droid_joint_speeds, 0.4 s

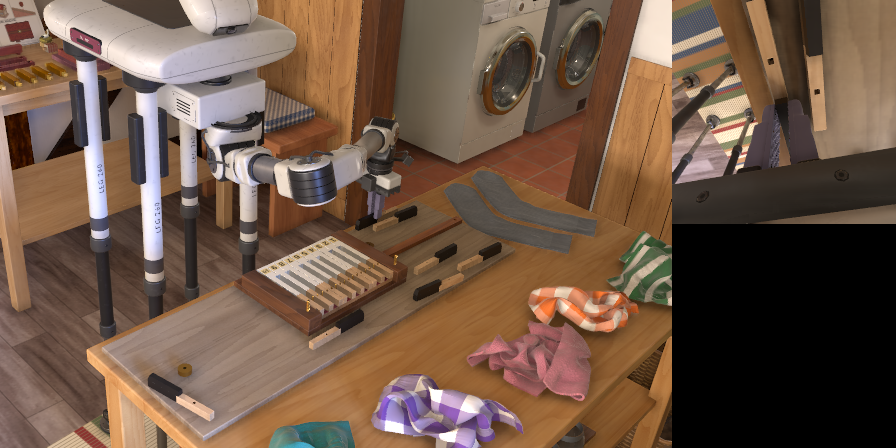R joints 17 105 -83 130 -75 86 24, 472 275 43, 0 0 -100, 100 -1 0, 10. Torso joints 578. Base. Camera 1625 -1131 1043, -58 64 -50, 71 70 7

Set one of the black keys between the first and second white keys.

[0.04, 0.04, 0.09, -0.02, 0.09, 0.04, 0.01, 0.93, 0.000, 0.000, 0.000, 0.000]
